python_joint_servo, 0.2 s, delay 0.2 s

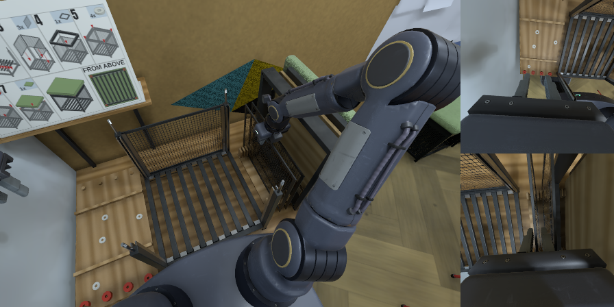R joints 20 22 3 114 -35 27 8, 450 -336 264, 27 -1 -96, 0 -100 2, 16. L joints -30 5 -40 95 -17 78 -6, 394 334 462, 0 0 -100, 0 -100 0, 30. Torso joints 578. Base. Camera 39 -28 881, 53 -22 -82, -38 -92 0
right.servo_j([0.355, 0.377, 0.048, 1.986, -0.616, 0.464, 0.146])
right.gripper.move(0.016)
left.servo_j([-0.527, 0.095, -0.692, 1.659, -0.290, 1.357, -0.105])
left.gripper.move(0.030)
torso.move(0.578)
base.move(0.000, 0.000, 0.000)

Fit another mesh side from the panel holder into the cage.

right.servo_j([0.347, 0.387, 0.036, 1.987, -0.621, 0.453, 0.152])
right.gripper.move(0.000)
left.servo_j([-0.528, 0.095, -0.692, 1.657, -0.291, 1.359, -0.105])
